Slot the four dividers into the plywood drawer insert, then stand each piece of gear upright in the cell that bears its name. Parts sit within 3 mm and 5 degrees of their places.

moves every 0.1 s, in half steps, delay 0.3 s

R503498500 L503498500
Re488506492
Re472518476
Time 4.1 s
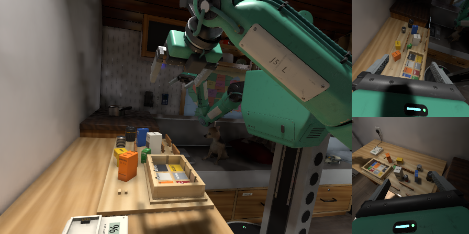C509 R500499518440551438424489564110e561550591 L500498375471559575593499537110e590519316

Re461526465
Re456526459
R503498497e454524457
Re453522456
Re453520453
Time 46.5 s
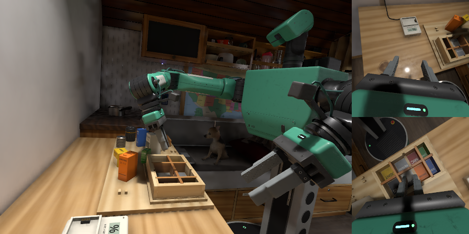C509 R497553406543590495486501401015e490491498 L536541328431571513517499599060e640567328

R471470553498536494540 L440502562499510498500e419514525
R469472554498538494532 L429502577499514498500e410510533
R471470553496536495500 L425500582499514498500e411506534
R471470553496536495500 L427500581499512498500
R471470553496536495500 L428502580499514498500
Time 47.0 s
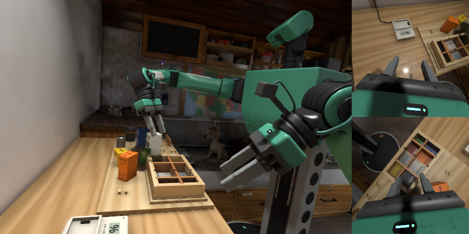C509 R489545420543587477451501413059e489488520 L525542339432572516523499597060e629570331

R469470551496538495500 L428502580500514500500
R471470553496538495500 L430502581500514500500
R471470553495536497500 L431502583499514498475
R468468552495536497500e527494564 L432502584499514498500
R468468552495536497500e528492560 L435502585500514497500
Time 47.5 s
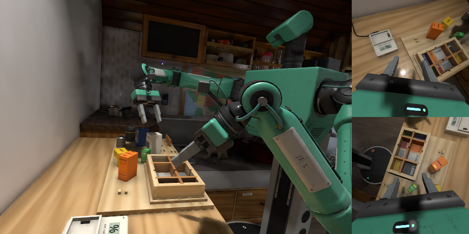C509 R480537434535585460423501436059e494486541 L505543361436573524535500594060e606570340

R469470551496538498500e530496558 L438504585502514499500
R469470551496538498500e530496553 L439504586500516500500
R468470552494536499500 L443502588499516498500
R468468552494536499500 L446502591499516498500
R469468554494538499500 L449502596499516498500e449474548
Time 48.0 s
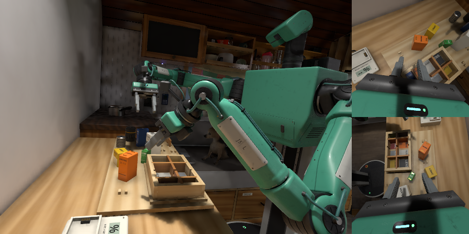C509 R471529449520582446406501467059e502484560 L486544385442574533548499588035e587566352

R469470554494538499500 L455504597499518498500e451472548
R468470552494536499500 L462502599500518500500e454474551
R468470552494536499500 L467504602500518500500
R468468552496536501500 L476504603499520498500
R468468555494536502500 L486504605499520498500
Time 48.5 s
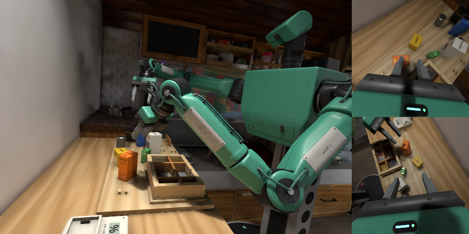C509 R461521464499578438400501502059e512484575 L471546412449576540562500579035e572559365

R468468555494538502500 L495502608497520500500
R469470557496538501500 L504504608497522500500e474480553
R469470557495536504500 L515504607499522498500e479484551
R469468554495536504500 L524504605499520498500e485488554
R474472547497532503500 L534504604499520498500e489492553
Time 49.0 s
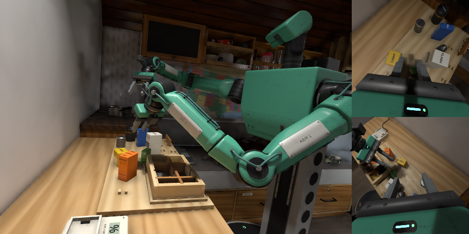C509 R452513479476575438407501537059e522486585 L466547442459578547576500565035e562553381

R479478538497526503500 L541504601499522498500
R488488520498514501500 L549504597497522500500e491490536
L554502598497520500500e485476513
L558502592499518498500e483470504
L561504590499520498500e482468507
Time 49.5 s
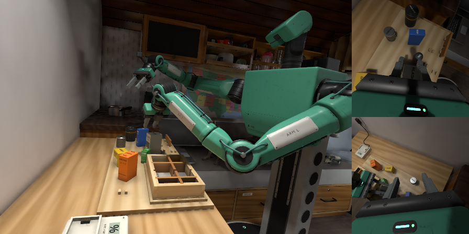C509 R444507492457572445422501562059e528488590 L475549471471580553588500548035e559551395

L564502590497520500500e482466512
L564502587497518500500e479460512
L559506575499516498500e478456508
L546508556499514498500e483460504
L526504528e490474503
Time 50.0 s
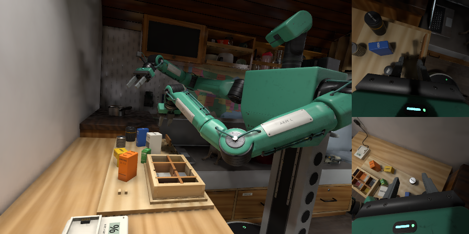C509 R444507492457572445422501562059e528488590 L491551497481581555595500532035e554543398

L509498508
hold
hold
hold
hold
R506496498 L503498497
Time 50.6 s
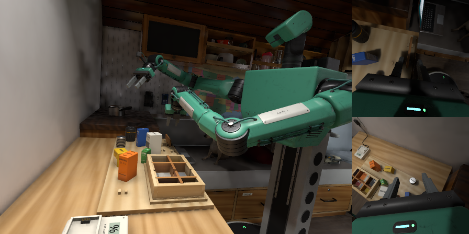C509 R444507492457572445422501562059e528488590 L499553507486582555597500524035e551535399

R505496496
L503496497
R503498497
hold
hold
R509504505500510500500 L509494470501494502500
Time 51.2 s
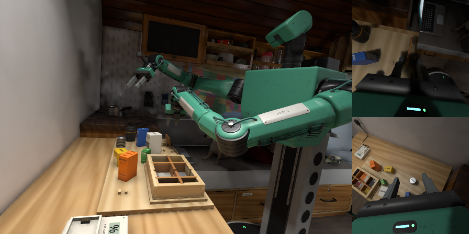C509 R444507492457572445422501562059e528488590 L499552506486582556597500524035e551535399

R516514510502522499500 L514488439503490500500
R525520511502530499500 L521488415503486500500e527550444
R527524514502536499500 L524492403503482500500e550590466
R528526518503538497500 L524494397503480500500e564606483
R528526518503538497500 L523494396501480502500e564592489
R528526518502538499500 L524496394501480502500e561576486
